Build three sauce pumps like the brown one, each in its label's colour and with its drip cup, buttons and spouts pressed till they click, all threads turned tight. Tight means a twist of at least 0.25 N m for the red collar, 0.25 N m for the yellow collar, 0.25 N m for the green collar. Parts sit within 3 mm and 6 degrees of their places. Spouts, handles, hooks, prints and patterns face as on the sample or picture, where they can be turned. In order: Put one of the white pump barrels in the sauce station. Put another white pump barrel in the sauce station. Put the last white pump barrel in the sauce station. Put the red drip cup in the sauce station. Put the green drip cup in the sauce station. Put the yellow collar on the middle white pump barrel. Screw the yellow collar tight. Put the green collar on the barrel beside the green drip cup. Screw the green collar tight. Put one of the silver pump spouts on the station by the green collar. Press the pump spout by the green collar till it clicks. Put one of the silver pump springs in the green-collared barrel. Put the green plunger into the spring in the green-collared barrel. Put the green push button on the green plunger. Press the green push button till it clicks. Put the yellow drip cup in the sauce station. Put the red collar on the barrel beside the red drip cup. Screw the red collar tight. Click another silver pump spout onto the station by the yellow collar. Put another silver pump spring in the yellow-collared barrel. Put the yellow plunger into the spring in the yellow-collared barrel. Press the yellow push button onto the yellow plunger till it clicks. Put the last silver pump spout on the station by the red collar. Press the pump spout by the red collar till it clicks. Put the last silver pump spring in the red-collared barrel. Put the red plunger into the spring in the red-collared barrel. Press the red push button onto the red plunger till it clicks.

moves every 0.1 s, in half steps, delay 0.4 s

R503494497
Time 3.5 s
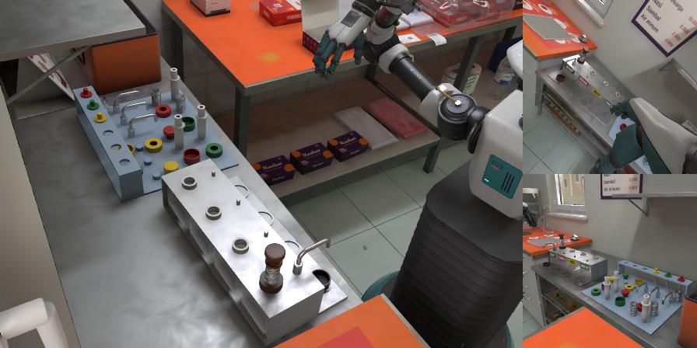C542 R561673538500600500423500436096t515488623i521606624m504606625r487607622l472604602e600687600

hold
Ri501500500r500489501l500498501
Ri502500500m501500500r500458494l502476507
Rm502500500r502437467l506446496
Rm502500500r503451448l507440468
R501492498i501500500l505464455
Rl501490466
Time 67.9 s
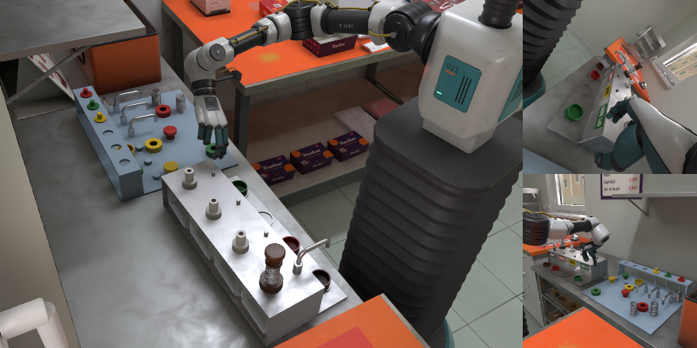C542 R479729524488597479538485409062t515508624i524585625m506586625r490540566l479539559e540667592

R464500512500538492500
R466502512500540492500
R466502514500540494500
R469502515498538494500
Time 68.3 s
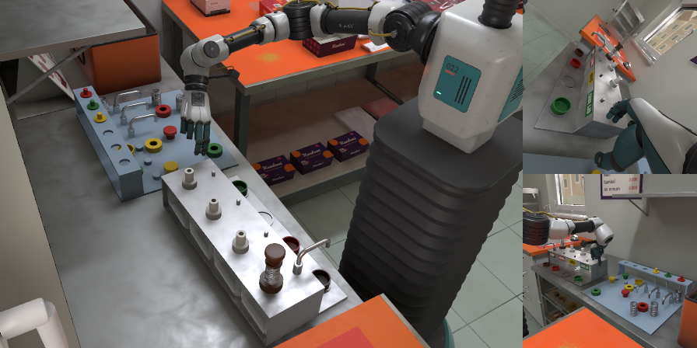C542 R470729526490598482511483402062t515508624i524585625m506586625r490540566l479539559e540668591

R469504515498540494500
R471506515500540494500
R473504514500540494500
R475504513500538494500
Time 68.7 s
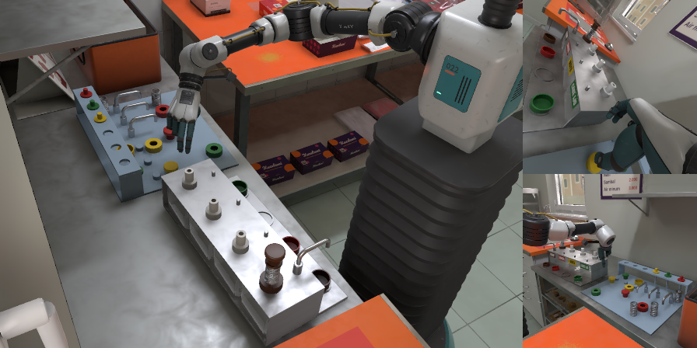C542 R462730529491598484482483403062t515508624i524585625m506586625r490540566l479539559e540668591

R477506515498540494500
R480506516499540496500
R480508518501540496500
R480508518501540496500
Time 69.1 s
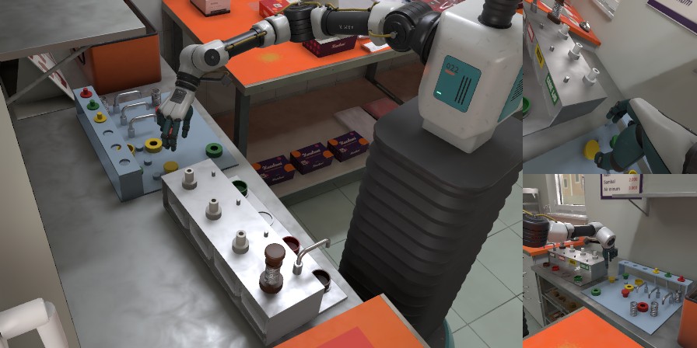C542 R456731533492599486455484412062t515508624i524585625m506586625r490540566l479539559e541670591

R482508518501540496500
R485506519501540496500
R485508519501540496500
R485508519501542496500
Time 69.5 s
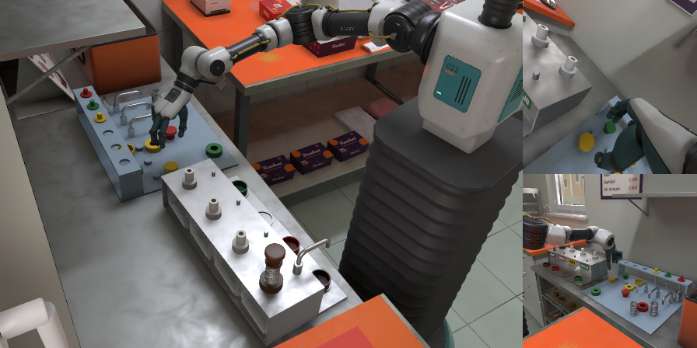C542 R451733536492599488432486428062t515508624i524585625m506586625r490540566l479539559e543673591

R487510520501542496500
R489508520501540496500
R487508520501540498500
R488510522501540498500
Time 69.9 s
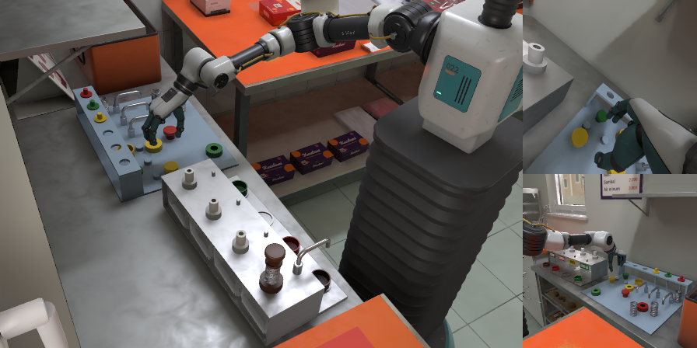C542 R447736541493599490414489450062t515508624i524585625m506586625r490540566l479539559e545679589

R490510522501540498500
R490510522501540496500
R490510522501540496500
R490510522501540498500
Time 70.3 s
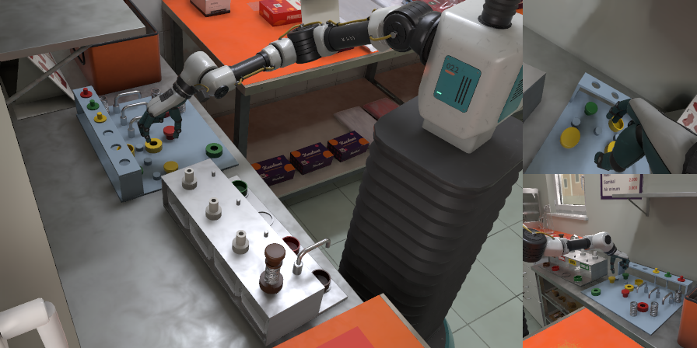C542 R444738545493600493403492476062t515508624i524585625m506586625r490540566l479539559e546686585

R490510522501540498500
R490512522503540495500
R490512522503538495500
R489514520503540495500
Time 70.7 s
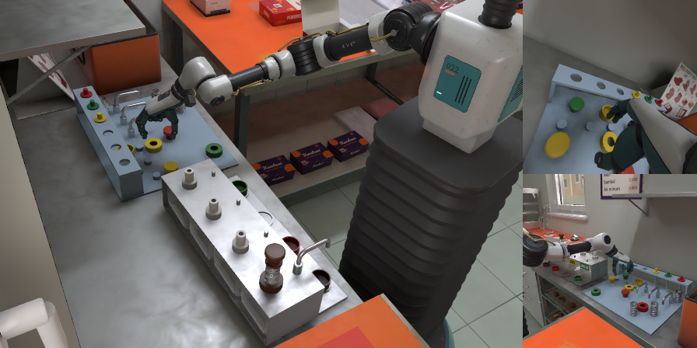C542 R441741550495600495400495504062t515508624i524585625m506586625r490540566l479539559e545692578

R488514522503540497500
R489518520503540495500
R489522520503538495500
R492524515503534497500
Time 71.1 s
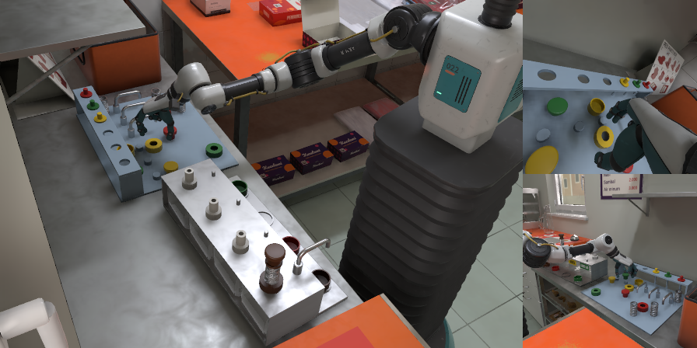C542 R439744555496600497405498532062t515508624i524585625m506586625r490540566l479539559e542697568

R496524507502526499500
R502516501502516499500
R504506501
hold
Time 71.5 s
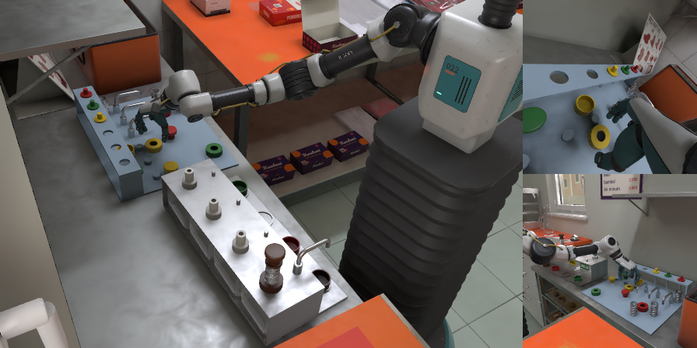C542 R436749559500600499418500557062t515508624i524585625m506586625r490540566l479539559e537697555

hold
hold
hold
hold
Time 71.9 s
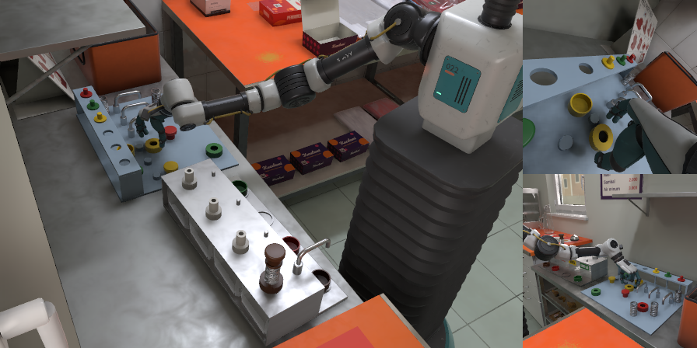C542 R435752560500600500424500565062t515508624i524585625m506586625r490540566l479539559e536697551

R504492501
hold
hold
R504496499
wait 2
R504504499
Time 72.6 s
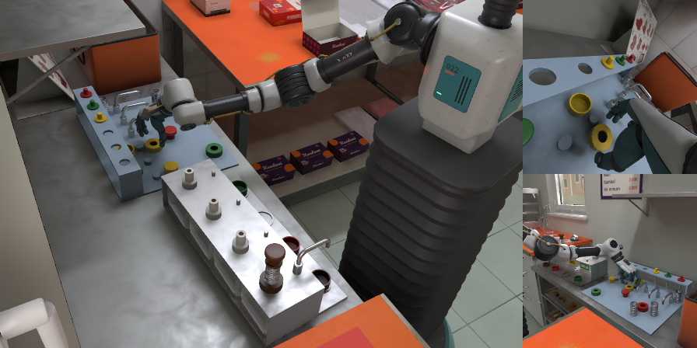C542 R436752560500600500424500564062t515508624i524585625m506586625r490540566l479539559e536697552

R504518499t500502500i500498500m500499500
R504528499t500512500i500488500m500488500
R503526497
R503516497t500503500i500499500m500499500
Rt500508499i499497500m500498499r500500498l500500499
Rt501517497i499493499m500493498r500500497l500500497
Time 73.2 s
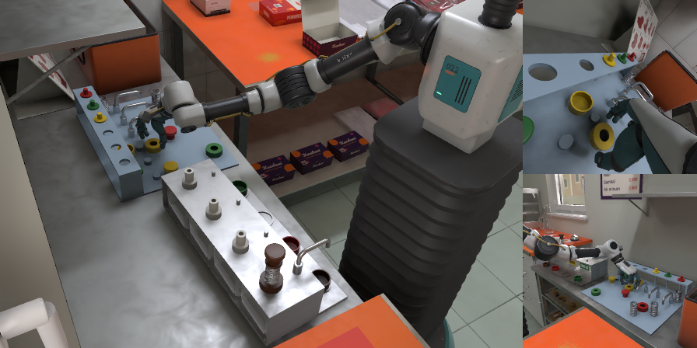C542 R436756560500600500424500564055t515512624i524581625m506582626r490540566l479539559e536697550

Rt501521495i499489498m500489497
Rt502519496r500500497l501501498
Rt501520495i499488498m500488497r500500497l501501498
Rl501501498
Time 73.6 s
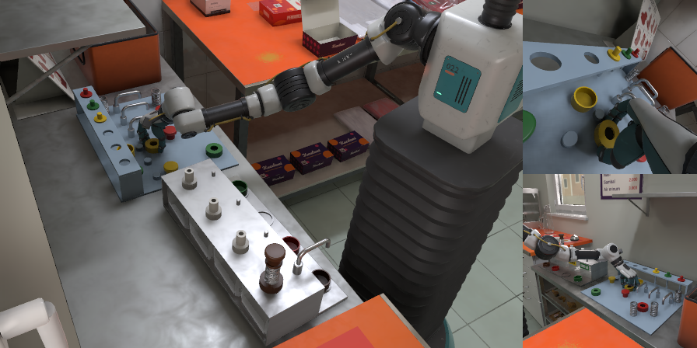C542 R436759559500600500423500564043t515519624i524577625m506578625r490540564l479540558e536697548

Rr500500497l500500498
Rm500490498l500500498
Rt502521496r500501497l500500498
hold
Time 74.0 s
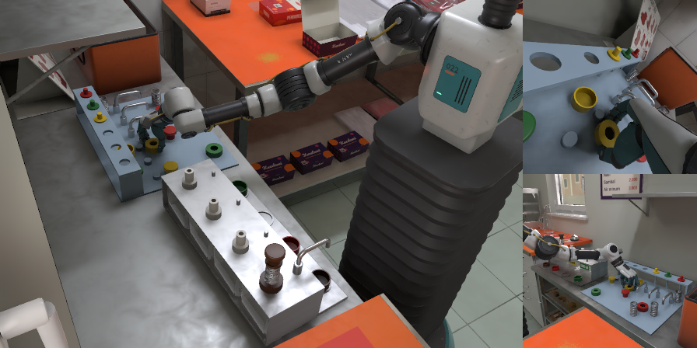C542 R436758559500600500423500564041t515519624i524575625m506577625r490540561l479541555e536697548

R504492499r500501498l500501498
R505476495
R508458485500498500500
R515442458500490500500r500501499
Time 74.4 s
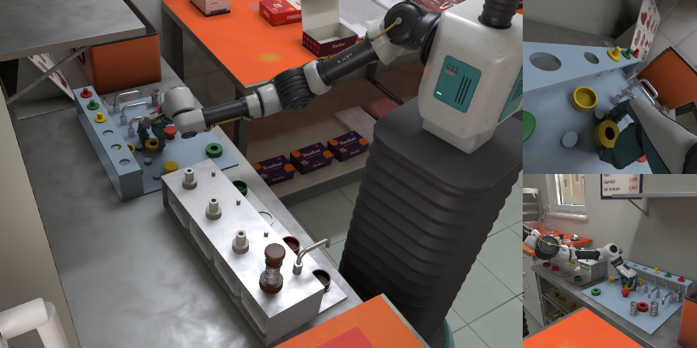C542 R436758559500600500424500564042t515519624i524575625m506577625r490541558l479541552e536697548

R523436433500482500500
R529434411500472500500
R533436403500466500500
R534438401499462498500
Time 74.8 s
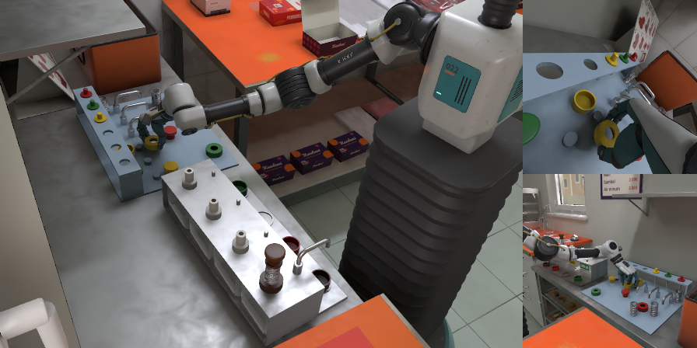C542 R437752556500600500422500562042t515519624i524575625m506577625r490541557l478542551e537699552

R537440402498460499500
R543440404498460499500
R550438407500460500500
R555438409500462500500
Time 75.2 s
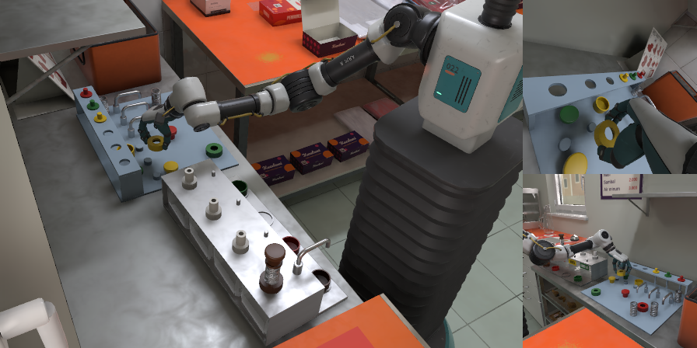C542 R443739537500600501410499544042t515519624i524575625m506577625r490542556l478542551e542702553

R560440410500462500500
R560444410499462498500
R560450406499462498500
R559460402498462499500
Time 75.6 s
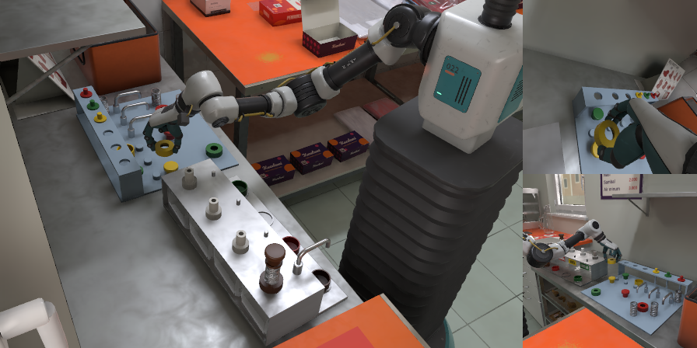C542 R453727519499600500402499517041t515519624i524575625m506577625r490542556l478542551e544705551

R559468400498462501500
R561474401500462500500
R563480399500462500500
R563490399500462500500
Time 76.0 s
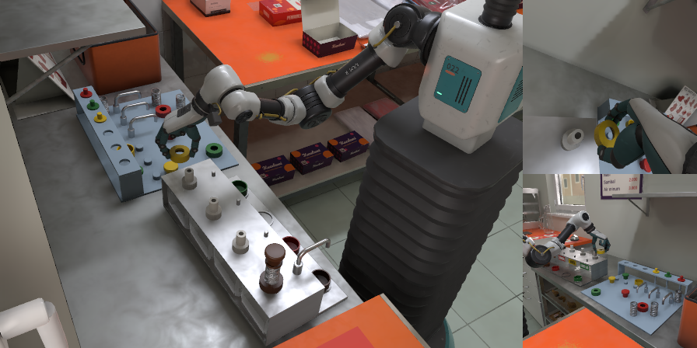C542 R465718500500600500400500491041t515519624i524575625m506577625r490542556l478542551e548709541

R560498404500464500500
R549510426499472498500
R534516451499480498500
R516512477
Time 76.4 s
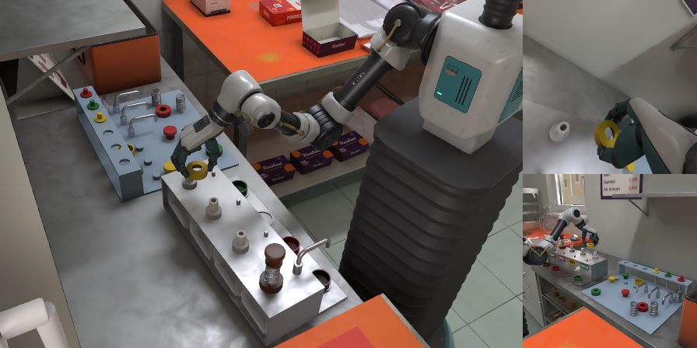C542 R477715480499600500407500464041t515519624i524575625m506577625r490542556l478542551e555713523

hold
R502498501
hold
hold
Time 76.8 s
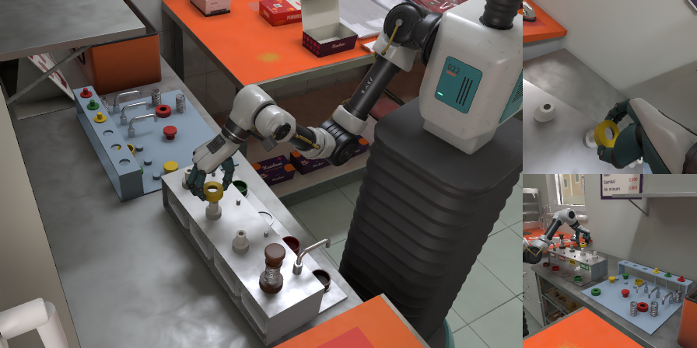C542 R485717468500600500413500450041t515519624i524575625m506577625r490542556l478542551e561714514

R504496499
R504498499
R504504499501500502500
R506514498
R506522498
R504526499
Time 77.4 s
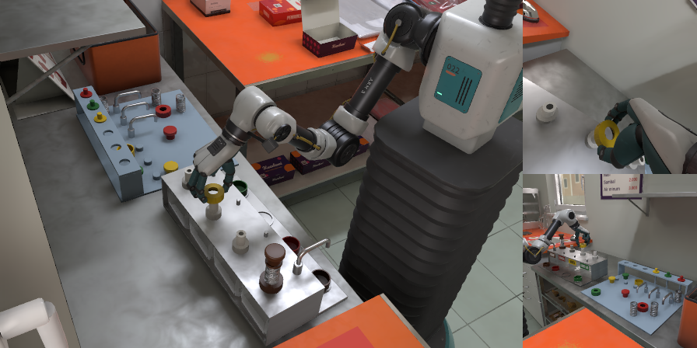C542 R485718468500600500413500451041t515519624i524575625m506577625r490542556l478542551e561714514

R502522499
R502516499
R502512499
R502510499
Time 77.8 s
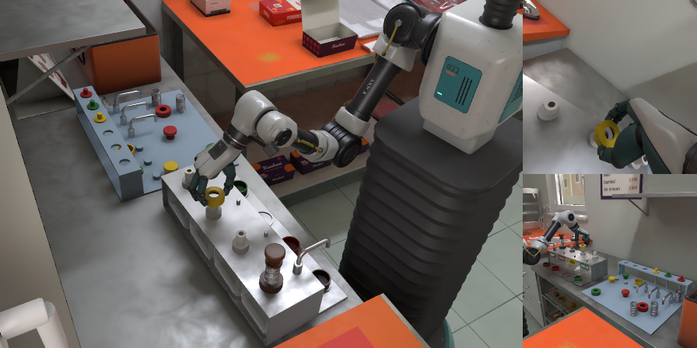C542 R485721468500600500413500451041t515519624i524575625m506577625r490542556l478542551e564716515

R504506499
hold
hold
R502498499t502520496i499490499r500501500
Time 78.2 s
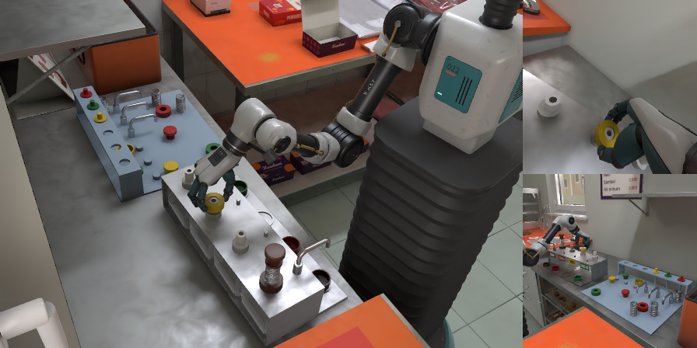C542 R485726468500600500413500450041t515519624i524575625m506577625r490542556l478542551e565716516

R502504499t501510498i499495499m500495499
R502510499t500499500i500500499m500501500r500499500
R502512499i500500499m500500499r500499500
R502510499500508500500t500501500i500499500m500499500
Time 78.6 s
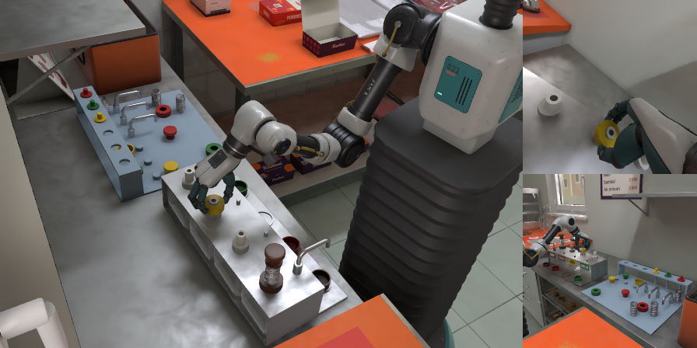C542 R485726468500600500413500451042t515519624i524575625m506577625r490542556l478542551e565717516

R502504499500544500500i500501501m500499500r500499509l501497508
R502500499500584500500t500508499i499498500m500497500l501498508
R504498499500608500500t501514498i499494500m500495499r500500503l500499503
R503496497500616500500t502516498i499493499m500494499r500500497l500501498
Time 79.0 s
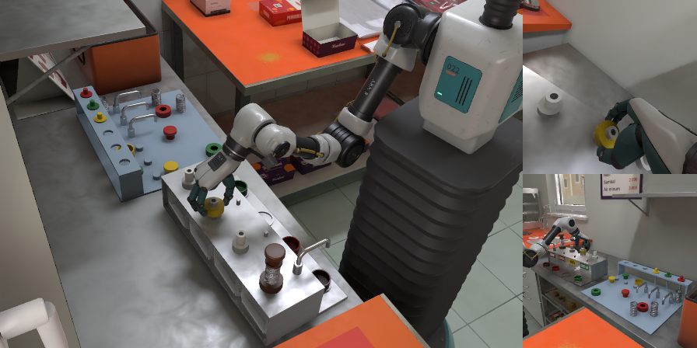C542 R485729468500600500413500451045t515517624i524576625m506578625r490542556l478542551e566717516

R501496498502616501500t503514498i499492499
R501496498502614501500m500493499r500500497l501501498
R501496498500616500500t504511498i499494499m500495499r500500497l501501498
R502496499500600500500t503507499i500496499m500496499r500500498
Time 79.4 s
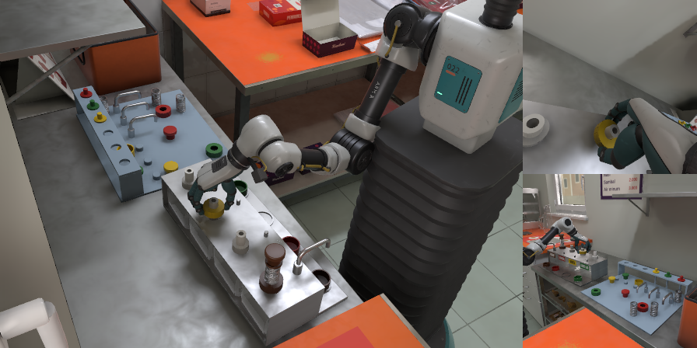C542 R485730468501600499400501507043t514519624i524577625m506577625r490541563l479539557e571714502

R502496499502526499500t501502500i500499500m500499500r500500501l500500501
R502496499500442500500t500499500i500501500m500501500
R502496501498394501500t500497500i500503500m500503500
R502496501501382502500t500495500i500505500m500505500
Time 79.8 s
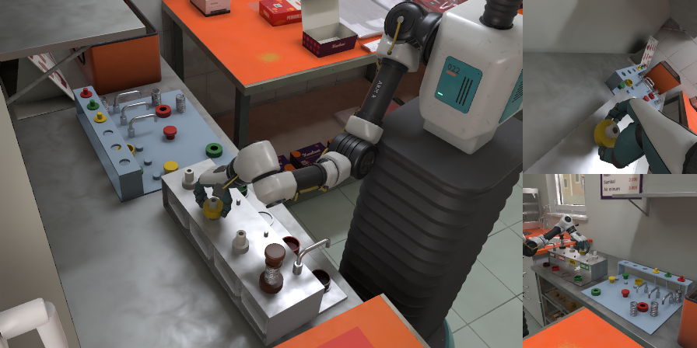C542 R485730468500600499435501576043t514519624i524577625m506577625r491541559l479541554e563704491

R502496501501380502500t500493500i500505500m500505500r500500502l500500502
R502496499501382502500t501495500i500502500m500502500r500500503
R502496499500386500500t501498500r499501503
R502496499500386500500i500499500r500500502l500500502
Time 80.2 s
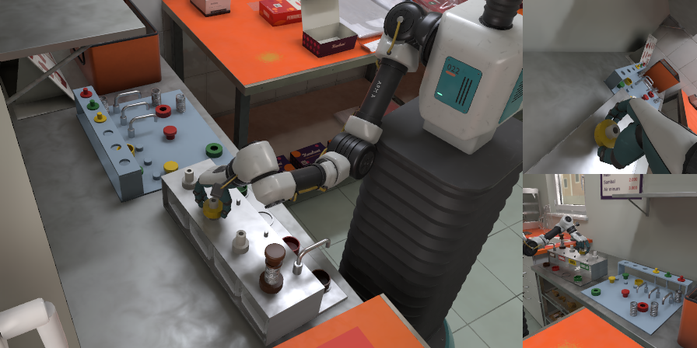C542 R485730468501600499411501546048t514517624i524580625m506580626r491541560l479540555e570712499

R502496501498388501500r500500502
R504496501498388501500
R504496501499386498500r500500502l500499501
R502496499499384498500
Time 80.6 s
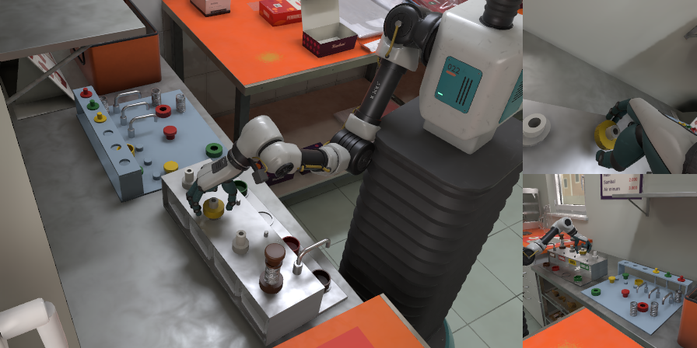C542 R485730468500600501406501466056t514511624i524583625m506583626r490541563l479540557e567717515

R502496499499382498500
R502496499499382498500t501504500i500496500m500496500l501499501
R502494501499384498500t501505500i500495500m500495500
R502494501498388499500t500505500i500495500m500495500
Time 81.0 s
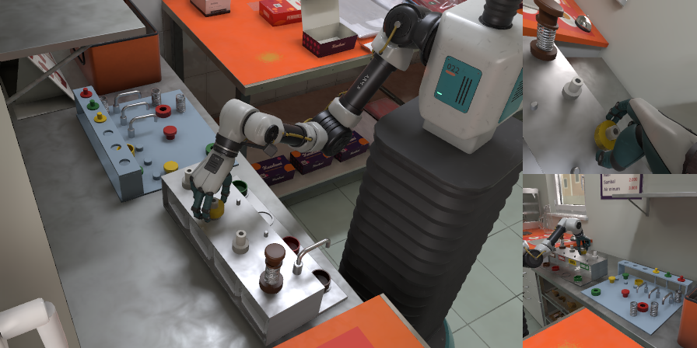C542 R485730468500600501469501405056t514511624i524583625m506583626r490541566l478540559e552712530

R502494499498456499500t500501500i500499500m500499500
R502496499500544500500t500505499i500499500m500499499r500500499l500501499
R505498503502600499500t500511499i499497500m500497499r500500497l500500497
R507496502500616500500t501514498i499495499m500495498
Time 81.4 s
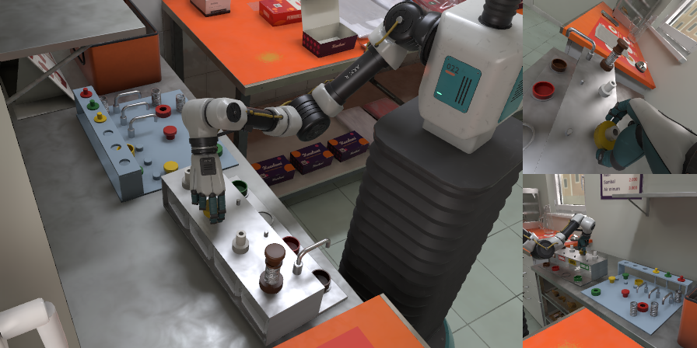C542 R485730468500600501538501408049t515515624i524578625m506579626r490541566l479539560e539700523

R506496498498620501500m500496499r500500497l501500497
R505496496499620502500t503514498i500492499m500492499r500500497
R505496495501618502500l501501498
R503496495500616500500r500500497l500500498
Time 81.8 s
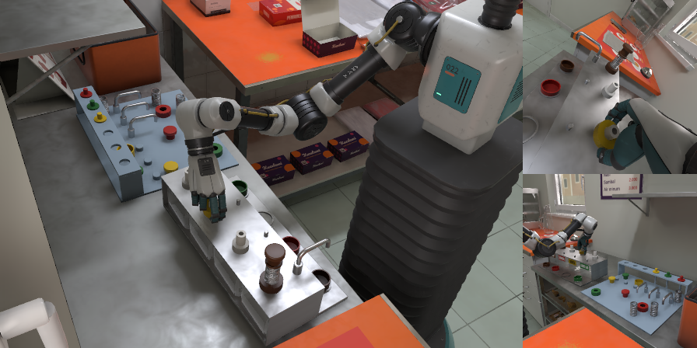C542 R485730468501600501510501401044t513517624i523577625m506576625r490541564l479539558e546708530

R503496497500614500500t504512498i499494499m500494498l500500498
R503496497501614502500t504510499i499496500m500496499r499500497l500500498
R503496497502616501500t504507500i500497500m500497500l500501498
R503496497502618501500t504506500i500497500m500498500r500501498
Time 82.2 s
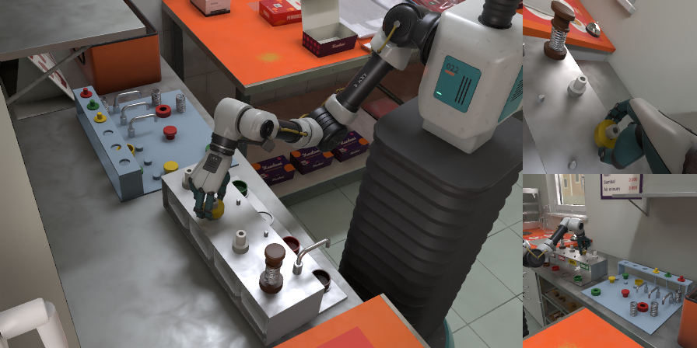C542 R485730468500600500434500425042t512518624i524575625m506575625r491541561l480540555e562717522

R503496497502620499500t504505499i500497499r500502500l500501500
R503496497501620502500t503504499i500498499l500500501
R501496498501620502500t503502500m500498500r500500502l500500502
R503496497502620501500t503505500i499497500m500497499
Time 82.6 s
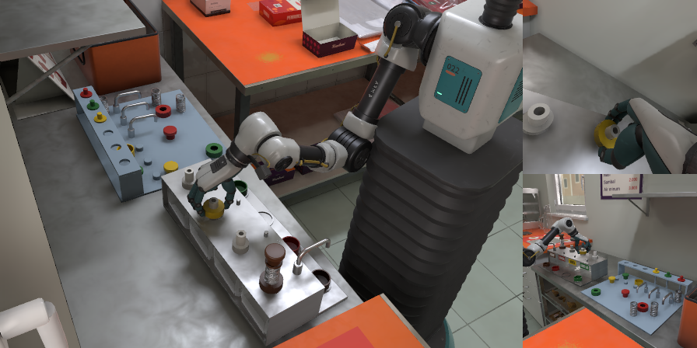C542 R485730468501600500400501495043t513518624i524576626m506576625r490540558l479540552e571715505

R501494498502562499500t501502500i500498500m500498500
R502494499502474499500t499500500i500499500m500499500r500500499l500500499
R504496499500408500500t500497500i500502500m500502500
R504496501499384502500t500496500i500504500m500504500
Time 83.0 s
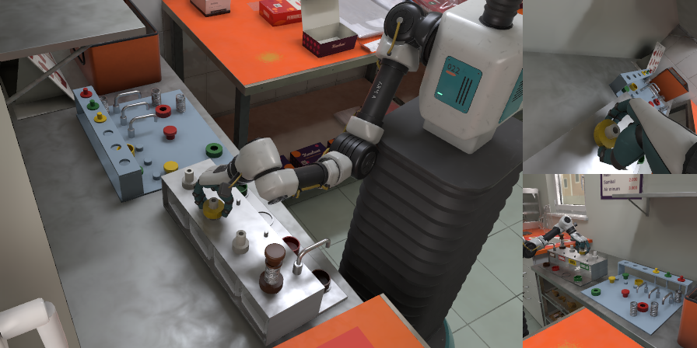C542 R485730468500600499429501570044t514517624i524577625m506577625r490542559l478540554e564705492

R504496501499382502500t500495500i500505500m500504500
R502496501501382502500i500502500m500503500
R502496499501384502500t501498500i500501500r500500502l500500502
R500496500500386500500r500498503l500500503
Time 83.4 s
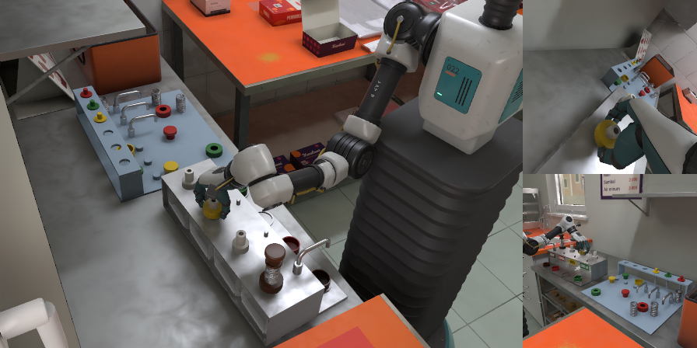C542 R485730468501600500415501553048t514516624i524579625m506579626r490541559l478540553e570711498

R502496499500388500500m501500500r500498504l500500503
R502496501500388500500r500498503l500500503
R504498501500386500500r500500502
R502496501499384498500r500500502
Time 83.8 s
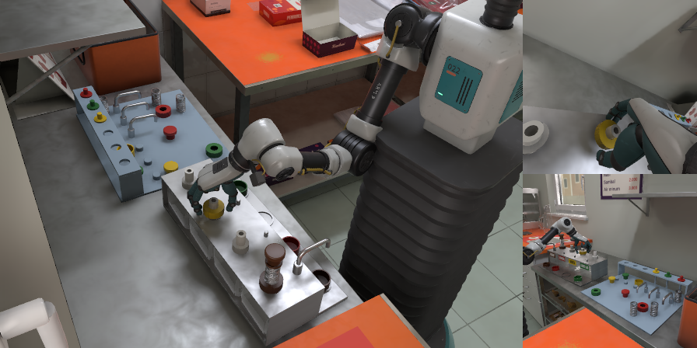C542 R485730468500600500404500474055t514512624i524582625m506582626r490541560l478540554e568717513

R502496499499382498500r500501503l501499502
R500496500499382498500
R500496500499382498500t501505500i500495500m500494500
R501496502499384498500
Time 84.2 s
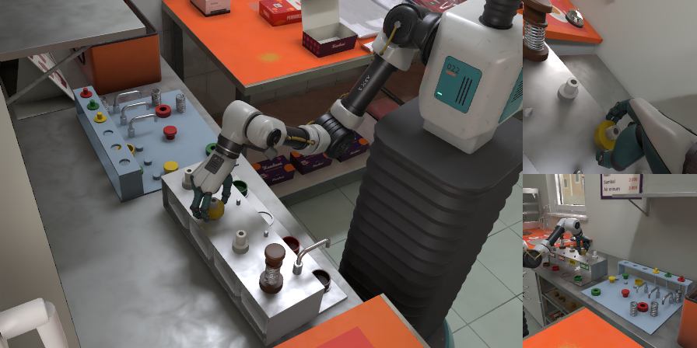C542 R485730468499600500451500413055t514512624i524582625m507582626r490539563l478540557e554713529

R502494501499424498500t500505500i500495500m500495500
R504496499500512500500t500503500i500499500m500499499
R504496501500582500500t500507499i500498500m500498499r500500498l500500499
R507496502500612500500t501513498i499496499m500495498r500500497l500500497
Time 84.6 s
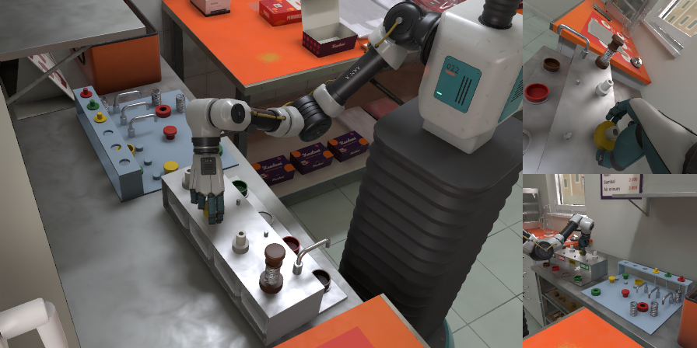C542 R485730468500600500532500405050t515514624i524579625m507579626r490540566l479539559e539701524

R506496500500618500500t502514498i499495499m500495499r500500497l501500497
R505498496500620500500t503514498i499492499m500492499r500500497
R505496496499620502500r500500497l501501498
R503496497501616502500t504514498r500500497l500500498
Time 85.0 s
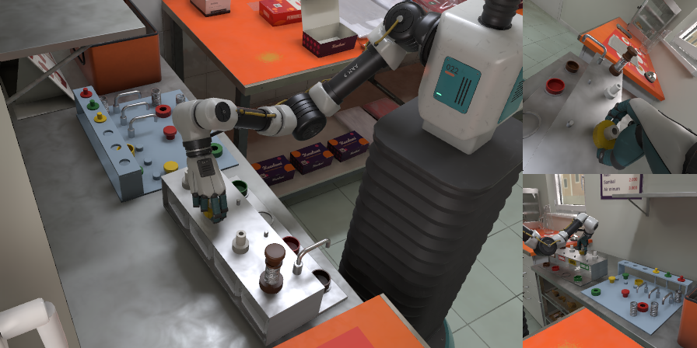C542 R485730468500600500518500402044t513516624i524576625m507576625r490540565l479539559e544707530

R504496499500616500500t504512499i500495500m500494499r500500497l500500498
R504496499500614500500t504509499i500496500m500496499r500500497l500500498
R503496497501614502500t504506499i500498499m500497499l500501498
R503498497502618501500t503504499i500498499m500497499r499501499
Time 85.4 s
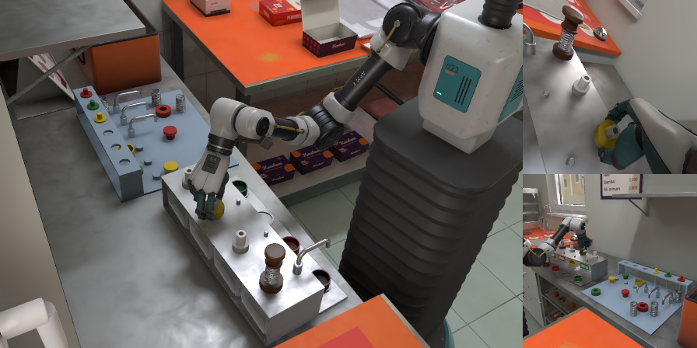C542 R485730468500600500440500420042t512517624i523575625m507575625r491540561l479540555e560716524

R503498497502618499500t503504500m500498500r499502500l500501500
R503496497502620499500t503506500i499497500m499496499r499502501l500500502
R503496497502618501500t503511499i499494500m499493499l500500501
R503496497502620501500t503514498i499492499m500492498r500501499l500500499
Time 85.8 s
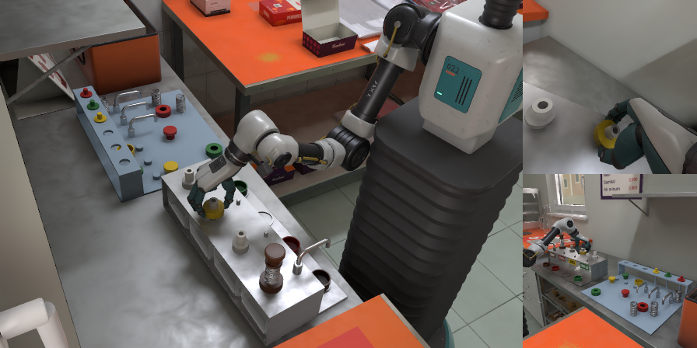C542 R485731468500600499400500497044t513517624i524576625m507576625r490540558l479541552e571716507

R503496497502606501500t503512498i500493499r500501498
R502496499501564502500t503509499i500494499m500494499r500501498l500501498
R502494499500526500500t503507499i499496499m500495499r500501498
Rt503505499m500496499
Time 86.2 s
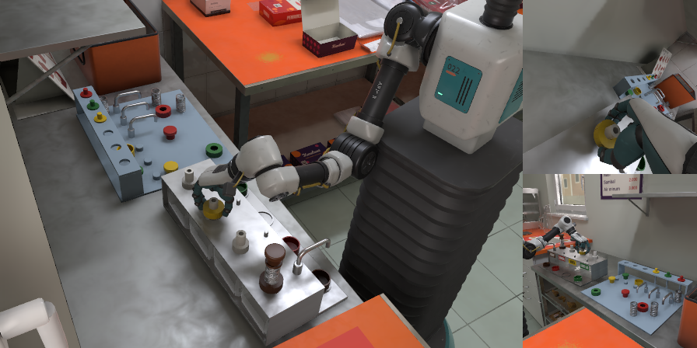C542 R485731468500600500423501564043t513518624i524576625m506576625r490542559l478541554e566706493

Rr500500501l501500500
R504496499501498502500t502506500i500496500r500500501
R503496497501468502500t501503500i500498500m500498500
R503496497500424500500t499500500i500501500m500501500r500500499l499500500
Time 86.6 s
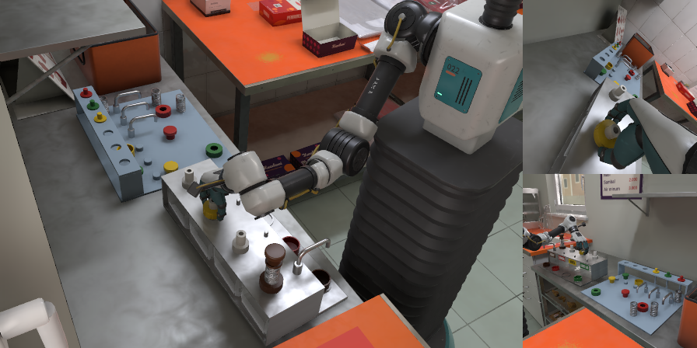C542 R485731468500600500453500588043t514518624i524576625m506576625r490543556l478542551e561701490

R501496498500392500500t500497500i500502500m500503500
R502496499498380501500t500495500i500504500m500504500
R502496501499382502500t500494500i500505500m500505500r500499502l501500501
R502496501501384502500t501496500i500503500r500499504l502497503
